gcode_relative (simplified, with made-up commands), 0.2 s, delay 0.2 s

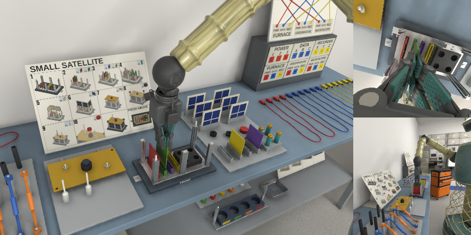R 718 2 940, 1 0 -100, -46 -89 -1, 2. Camera 333 580 1518, 42 -70 -57, -82 -56 9

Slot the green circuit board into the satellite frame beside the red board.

G91 G1 X1.0 Y0.9 Z-7.9 A0.0 B0.6 C0.0 S0.0
